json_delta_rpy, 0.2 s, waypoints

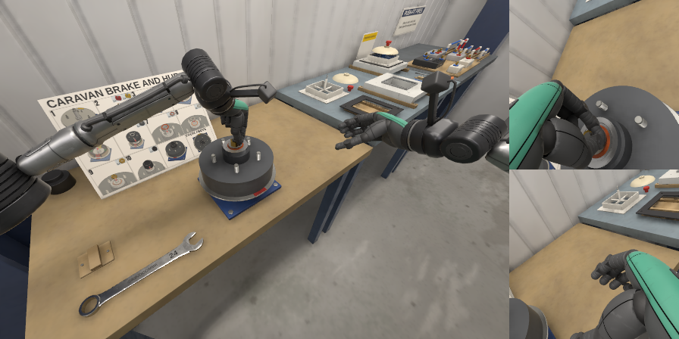R 560 -223 208, 31 76 -58, 92 -39 -1, 75, tips 15 2 125, 21 91 125, 4 92 126, -12 92 122, -28 93 108. L 583 36 180, 0 -1 -100, -97 25 0, 0, tips 16 -40 122, 19 -44 120, 7 -45 63, -10 -43 56, -22 -41 51. Base. Head 0 36. Camera 149 -4 484, 72 0 -69, 0 -100 0

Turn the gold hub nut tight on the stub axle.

{"right": {"position": {"x": 0.3, "y": 3.0, "z": 0.4}, "rotation": {"roll": -0.2, "pitch": 0.0, "yaw": 0.0}, "thumb": {"thumb_x": 0.1, "thumb_y": 0.1, "thumb_z": 0.0}, "index": {"index_x": 0.4, "index_y": 0.4, "index_z": 0.0}, "middle": {"middle_x": 0.0, "middle_y": -0.1, "middle_z": 0.0}, "ring": {"ring_x": 0.0, "ring_y": 0.4, "ring_z": 0.0}, "little": {"little_x": 0.8, "little_y": 0.5, "little_z": 0.1}}, "left": {"position": {"x": 5.3, "y": 12.4, "z": -0.3}, "rotation": {"roll": 0.6, "pitch": 0.0, "yaw": -9.1}, "thumb": {"thumb_x": -1.0, "thumb_y": 5.8, "thumb_z": 2.7}, "index": {"index_x": -2.5, "index_y": -10.6, "index_z": 6.1}, "middle": {"middle_x": -1.0, "middle_y": 0.9, "middle_z": 10.6}, "ring": {"ring_x": 0.0, "ring_y": 2.8, "ring_z": 9.7}, "little": {"little_x": 1.0, "little_y": 1.9, "little_z": 8.7}}, "base": {"forward": -0.1, "left": -0.2, "turn_left": 0.0}, "head": {"pan": -0.3, "tilt": -0.1}}
